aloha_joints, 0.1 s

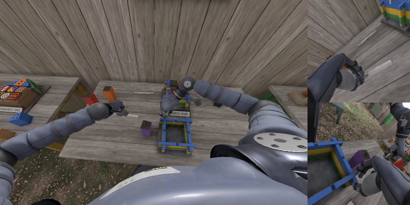R joints 38 56 -53 111 96 -72 -63, 387 -174 155, -1 3 -100, -24 97 3, 16, tips 15 33 124, 24 64 125, 6 64 125, -10 40 66, -21 39 59. L joints 53 43 -79 119 28 -69 59, 476 93 144, 0 0 -100, -94 34 0, 2, tips 15 -38 124, 24 -55 125, 6 -55 126, -10 -43 56, -22 -42 51. Torso joints 800. Base. Camera 120 -20 700, 56 -15 -82, -26 -97 0
[0.927, 0.748, -1.376, 2.073, 0.496, -1.199, 1.033, 0.02, 0.015, -0.038, 0.124, 0.024, -0.055, 0.125, 0.006, -0.055, 0.126, -0.010, -0.043, 0.056, -0.022, -0.042, 0.051, 0.667, 0.970, -0.933, 1.946, 1.674, -1.254, -1.097, 0.17, 0.015, 0.033, 0.124, 0.024, 0.064, 0.125, 0.006, 0.064, 0.125, -0.010, 0.040, 0.066, -0.021, 0.039, 0.059, 0.800, 0.000, 0.000, 0.000]

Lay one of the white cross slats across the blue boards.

[0.938, 0.600, -1.384, 2.119, 0.456, -1.378, 1.121, 0.00, 0.017, -0.055, 0.117, 0.022, -0.048, 0.122, 0.006, -0.045, 0.122, -0.010, -0.044, 0.056, -0.022, -0.042, 0.051, 0.658, 0.966, -0.909, 1.889, 1.607, -1.119, -0.912, 0.12, 0.015, 0.034, 0.123, 0.024, 0.062, 0.124, 0.006, 0.062, 0.125, -0.010, 0.040, 0.066, -0.021, 0.039, 0.059, 0.800, 0.000, 0.000, 0.000]
